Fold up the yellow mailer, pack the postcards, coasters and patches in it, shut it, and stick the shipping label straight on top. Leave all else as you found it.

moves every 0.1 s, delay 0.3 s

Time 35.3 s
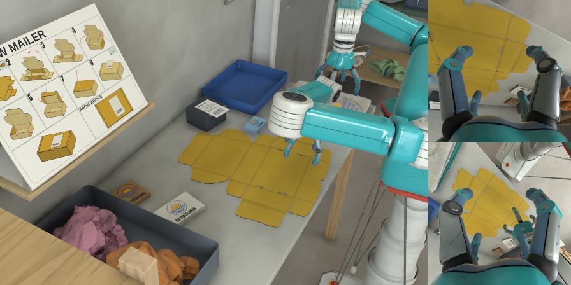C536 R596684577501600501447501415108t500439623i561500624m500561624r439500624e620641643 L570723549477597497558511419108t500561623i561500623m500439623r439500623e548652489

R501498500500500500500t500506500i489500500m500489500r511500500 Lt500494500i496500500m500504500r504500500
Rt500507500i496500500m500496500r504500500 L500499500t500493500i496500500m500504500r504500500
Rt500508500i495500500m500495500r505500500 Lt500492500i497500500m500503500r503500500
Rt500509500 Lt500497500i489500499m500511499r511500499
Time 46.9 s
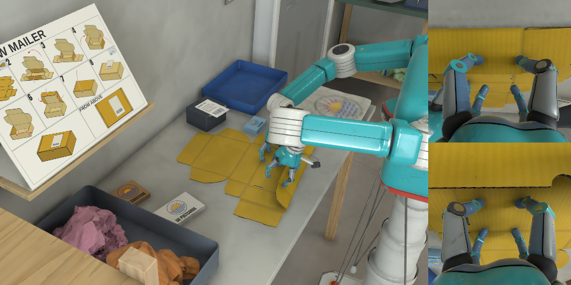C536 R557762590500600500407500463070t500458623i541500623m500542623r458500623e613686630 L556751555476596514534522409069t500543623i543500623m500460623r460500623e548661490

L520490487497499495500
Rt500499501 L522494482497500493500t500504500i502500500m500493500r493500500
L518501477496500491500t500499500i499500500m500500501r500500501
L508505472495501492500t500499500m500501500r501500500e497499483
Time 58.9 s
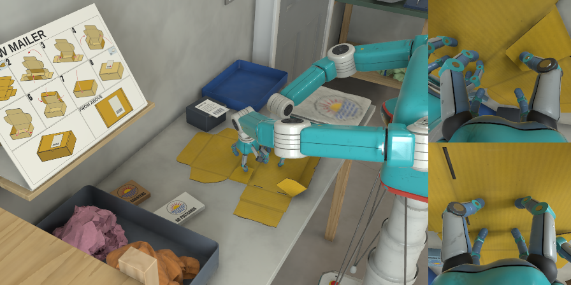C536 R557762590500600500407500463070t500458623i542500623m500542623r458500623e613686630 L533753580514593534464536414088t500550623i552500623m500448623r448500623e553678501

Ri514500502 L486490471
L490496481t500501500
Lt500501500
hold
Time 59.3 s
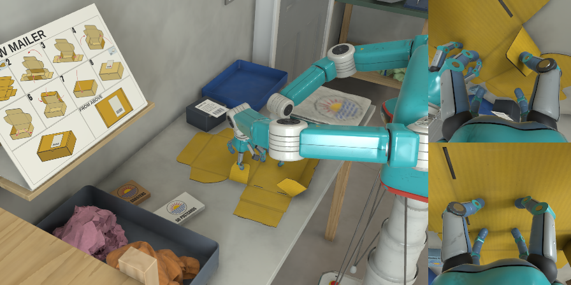C536 R557762590500600500407500463070t500458623i542500623m500542623r458500623e613686630 L529744569514593535464537415089t500550623i552500623m500448623r448500623e548671490

hold
Ri514500501
hold
R505512500t500495501i518500500m500504500r494500501 L500497500499499500500
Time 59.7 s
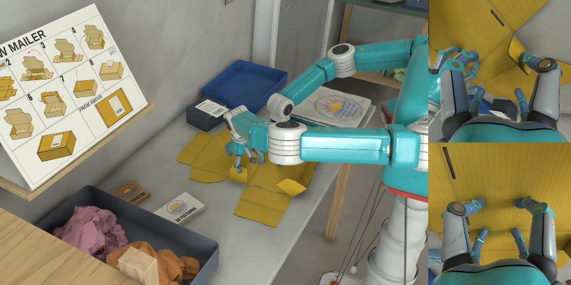C536 R557762590500600500407499463070t500458623i542500623m500542623r458500623e614686630 L527743566514593535464538415090t500551623i552500623m500448623r448500623e547670485

R510494503t500487500i526500498m500510500r487500501 L502484497498497500500e498483497
R517474507t500485500i528500498r485500501 L506472494495493500500
R522457513t500492500i508500499r490500500 L517480492489485501500
R529456516500501500500t500500499i492500500r499500499 L528496491484478502500
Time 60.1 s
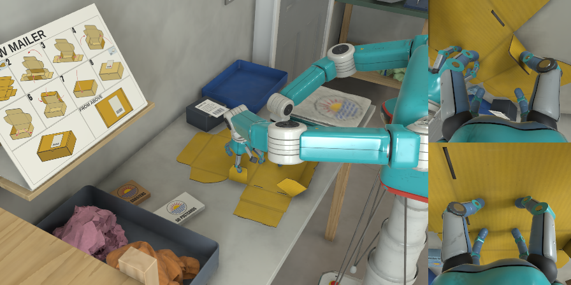C536 R558762590500600500407500463073t500457624i547500624m500543623r457500623e614686630 L527742566514593534465537414090t500551623i552500623m500448623r448500623e547670486

R538467516t500503500i487500501r503500499 L531505492483475502500
R546478514i490500501e526483535 L532508494484474501500
R551482512t500501500 L538514500487472502500
R551486511i497500500 L542520506490472503500e512496535
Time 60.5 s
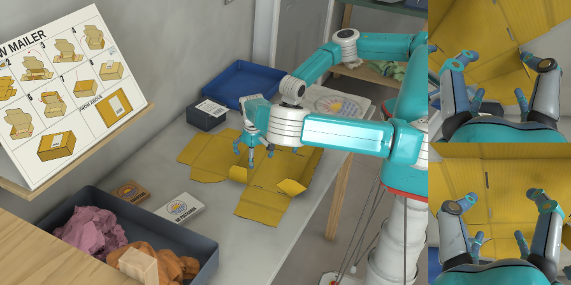C536 R567747596500600500407500464092t500446623i562500623m500551623r445500624e619678643 L534736563508597522484523404090t500551623i552500623m500448623r448500623e547657486

R544501511500498499500 L537526508493477502500e513504535
R535517509500495499500 L528530507496485501500
R530529507500494499500 L518533503498492500500
R525530506500494500500 L510531501
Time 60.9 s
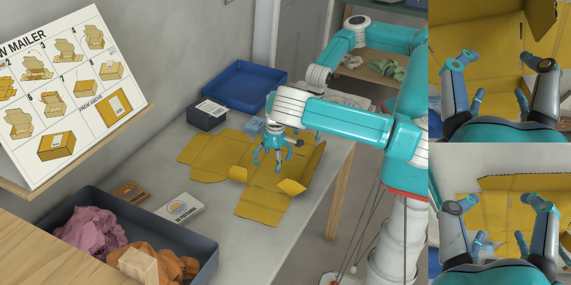C536 R590739603500600500407500464090t500448623i552500623m500551623r448500623e631671658 L552744564500600503528503404090t500551623i552500623m500448623r448500623e551653499

R516519503 L505523501
R505506501 L502514500
L501509499
L501509499
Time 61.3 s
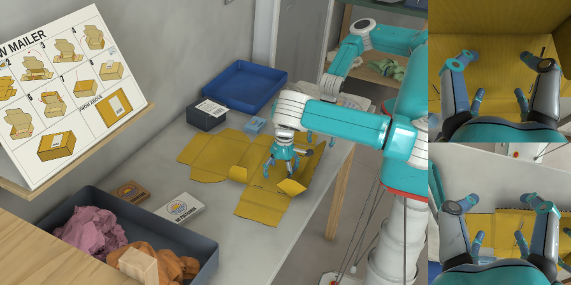C536 R602751606501600500410500456090t500448623i552500623m500551623r448500623e640676664 L559759565500600500538500407090t500551623i552500623m500448623r448500623e554661508

hold
hold
hold
Li499500501
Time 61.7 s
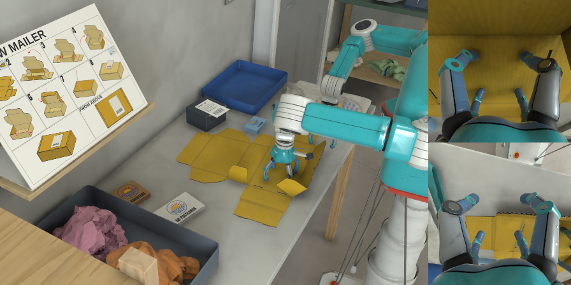C536 R603752606500600500410500456090t500448623i552500623m500551623r448500623e640677664 L559761566499600501538502407089t500551623i552500623m500449623r448500623e554664508

hold
R499500501 Lm500498501
hold
R499500501 Lr501500501
hold
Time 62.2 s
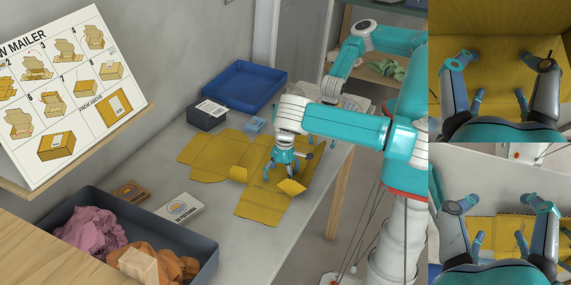C536 R603752606500600500410500456090t500448623i552500623m500551623r448500623e640678664 L559761566500600502538502407089t500551623i552500623m500449623r448500623e554664508

Li498500501
L501509498
L501510499
L501511499m500497501
L501512498
hold
L501513499
hold
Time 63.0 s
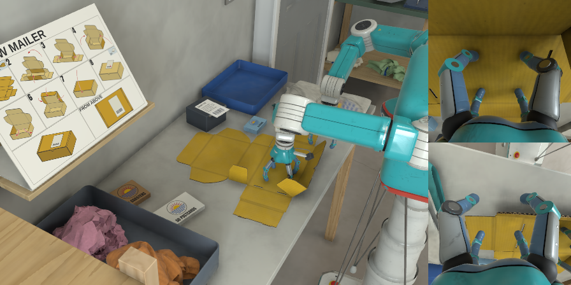C536 R603752606500600500410500456090t500448623i552500623m500551623r448500623e640678664 L559761566499600502538502407089t500551623i552500623m500449623r448500623e554664508

Lm500496500
Li497500501
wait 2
R490515503 Li497500502
R481527506
R477518512
R476502516 Lm500495501
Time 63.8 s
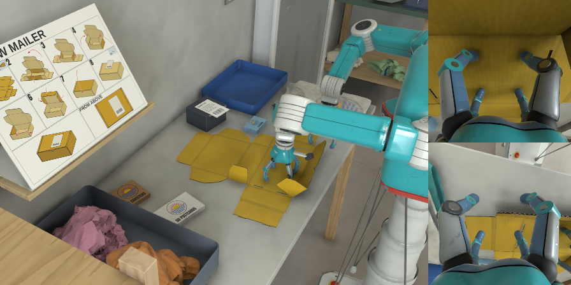C536 R602753606500600500410500456090t500448623i552500623m500551623r448500623e640678664 L559761566499600502538502408089t500551623i552500623m500449623r448500623e554664508

R474489513500500501500
R472482506
R471482496
R472486486
